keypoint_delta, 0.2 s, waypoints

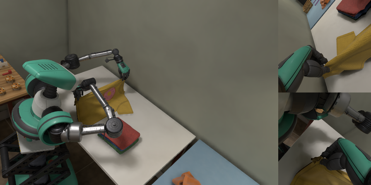R -240 1025 1146, 0 100 0, -71 0 71, 0, tips 15 40 125, 22 52 126, 2 50 126, -12 47 122, -27 49 109. L 51 1024 1448, 10 99 10, -71 0 70, 0, tips 15 -39 126, 22 -55 127, 3 -51 127, -12 -47 122, -28 -49 109. Base. Camera 1197, 11 61 78, 98 -18 0

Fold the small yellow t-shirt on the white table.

R503494496501499500501500500t506543474i497475488m504487492r500501500l500500500 L504493496500500501500500501t505455474i497526488m503515492l500499500 B500500500
